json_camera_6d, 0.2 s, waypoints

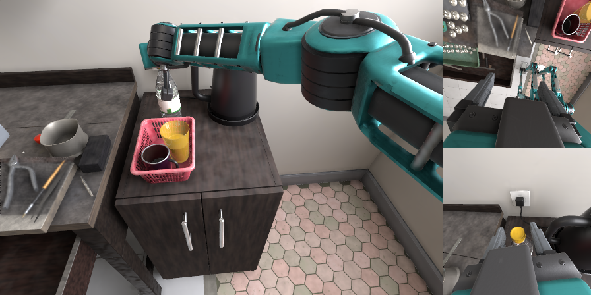R -160 -233 601, -30 -24 92, 94 -25 24, 54. L -326 -10 268, 0 70 72, 100 -7 6, 94. Camera 486, 0 -70 -72
{"right": {"position": [-0.160, -0.233, 0.601], "rotation": [-0.175, -0.939, -0.296, 0.937, -0.251, 0.242], "gripper": 0.054}, "left": {"position": [-0.326, -0.010, 0.268], "rotation": [-0.093, -0.714, 0.694, 0.996, -0.066, 0.065], "gripper": 0.094}}

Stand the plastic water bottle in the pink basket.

{"right": {"position": [-0.160, -0.226, 0.608], "rotation": [-0.175, -0.939, -0.296, 0.937, -0.251, 0.242], "gripper": 0.014}, "left": {"position": [-0.326, -0.010, 0.268], "rotation": [-0.093, -0.714, 0.694, 0.996, -0.066, 0.065], "gripper": 0.094}}
